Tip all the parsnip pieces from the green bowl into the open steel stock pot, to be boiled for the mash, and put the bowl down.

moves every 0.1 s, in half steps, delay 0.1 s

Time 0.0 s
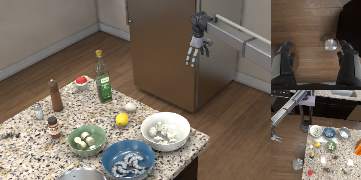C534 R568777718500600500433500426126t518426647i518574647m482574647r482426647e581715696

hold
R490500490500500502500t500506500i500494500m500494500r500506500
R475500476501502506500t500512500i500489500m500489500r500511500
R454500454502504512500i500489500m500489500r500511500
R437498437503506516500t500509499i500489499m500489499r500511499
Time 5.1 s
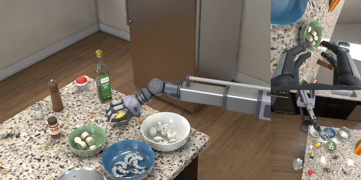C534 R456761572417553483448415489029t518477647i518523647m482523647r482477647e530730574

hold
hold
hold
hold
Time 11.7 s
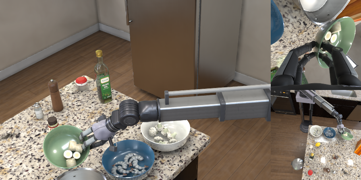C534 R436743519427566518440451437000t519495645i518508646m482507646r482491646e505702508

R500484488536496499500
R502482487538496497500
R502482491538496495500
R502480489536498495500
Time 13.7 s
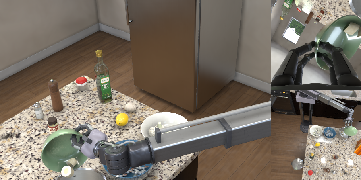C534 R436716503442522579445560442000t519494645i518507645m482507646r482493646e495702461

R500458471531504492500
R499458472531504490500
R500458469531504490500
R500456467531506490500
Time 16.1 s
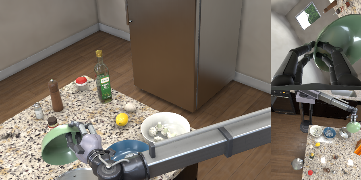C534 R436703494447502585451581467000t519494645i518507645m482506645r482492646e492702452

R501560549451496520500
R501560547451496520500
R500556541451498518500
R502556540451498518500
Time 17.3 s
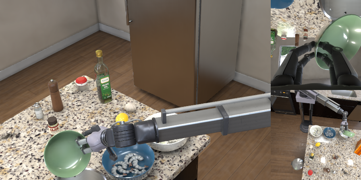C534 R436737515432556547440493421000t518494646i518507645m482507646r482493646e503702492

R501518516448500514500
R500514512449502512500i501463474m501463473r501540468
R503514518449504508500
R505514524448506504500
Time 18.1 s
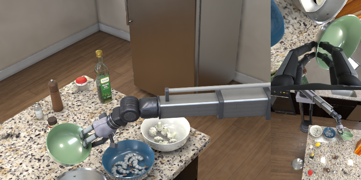C534 R437746526430571506436441452000t518494645i518507645m482507646r482492646e505702525

R522516600460512485500
R525520609468514482500
R524530611479516474500
R522536610488518468500
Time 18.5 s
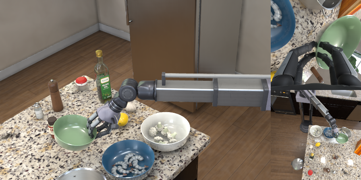C534 R442750547439579492425440474000t518494645i518507645m482507646r482492646e503701550

R517536597497516466500
R513530579502512469500
R509522555505508475500t500525485i501462473m501462472r501541467
R505514536505506483500
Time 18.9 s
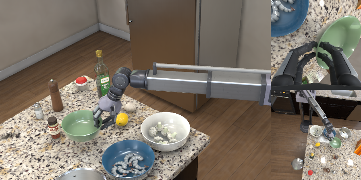C534 R446758566459591495410459484000t518494645i518508646m482507646r482492646e494701563

R503506518502502491500
hold
hold
hold
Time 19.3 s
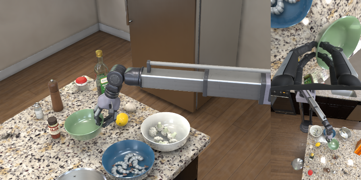C534 R446759569465594497407465485000t519494645i518508646m482507646r482492646e492701565

hold
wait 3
R500502498
R500514498e502516498
R502530500e502532500
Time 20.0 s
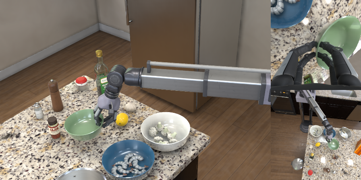C534 R446760569465594497407465485000t519494645i518508646m482507646r482492646e492703565

R502546500e498542500
R500558500e494548499
R500558500e494548499
R500556500e498546500
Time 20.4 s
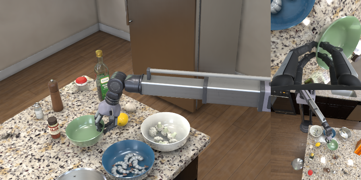C534 R446770569467594498407467485000t519494645i518508646m482507646r482492646e491712565

R502554500e500546500
R502554500e500546500
R502550500e504546499
R500540500e508544500
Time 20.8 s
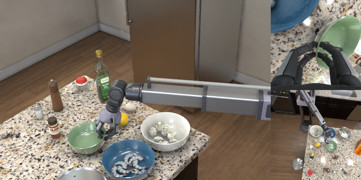C534 R446780569466594498407466485000t519494645i518508646m482507646r482492646e491722564

R500522500e504526501
hold
hold
hold
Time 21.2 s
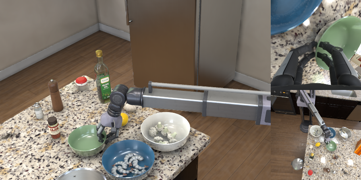C534 R446783569465594497408465485000t519494645i518508646m482507646r482492646e492725565

hold
R500500500t499515492i501475486m501475486r501528483
Rt500503499i500495498m500495498r500505498
R500500500500500500500t500499500i500501500m500501500r500499500
Rt500499500i500501500m500501500r500499500
Rt500499499i500501499m500502499r500499499
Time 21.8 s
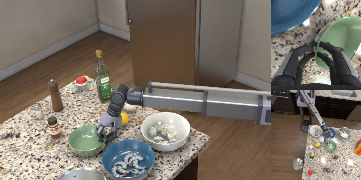C534 R446783569465594497408465485002t519492646i518510646m482509646r482489647e492725565

Rt500498499i500502499m500502499r500499499
Rt500495500i500505500m500505500r500496500
Rt500494501i500505501m500505501r500495500
Ri500503501r500497500
hold
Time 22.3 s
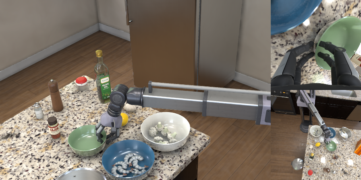C534 R446783569465594497408465485013t519486647i518515646m482514646r482485646e492725565

Rt500495500i500504500m500505500r500496500
R502496502499500506500t500490500i500510500m500510500r500490500
R506490501498500513500t500485500i500515500m500515500r500485500
R510484500496500519500t500483500i500518500m500518500r500482500
R513476502495500525500t500485500i500516500m500516500r500485500
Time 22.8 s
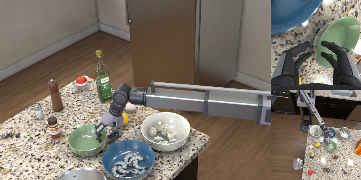C534 R447781569458590496411457485040t519471647i518528647m482527647r482472646e497725565

R515468503494498532500t500491500r500490500
R519460504493498536500
R523454504493498538500i500502500
R525450503493500538500
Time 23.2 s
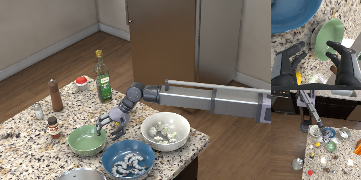C534 R450773569437577491424437487059t519462647i518538646m482537646r482463646e513725568

R529446504491500538500
R534442508491498538500
R540438508491498538500
R542440508493500536500
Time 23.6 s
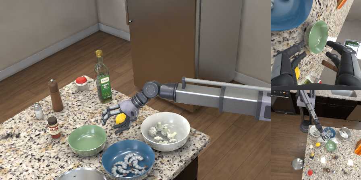C534 R457760571419557487444418491059t519462647i518538646m482538646r482462646e530725570

R540450506495500527500
R532464506498500519500
R517482505498500511500
hold
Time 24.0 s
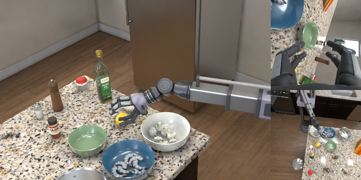C534 R463753572411544486456410493059t519462647i518538646m482538646r482462646e541725572

hold
hold
hold
hold
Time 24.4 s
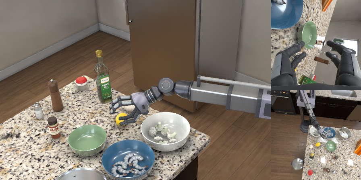C534 R463752572411544486456410493059t519462647i518538646m482538646r482462646e541725572

hold
hold
hold
hold
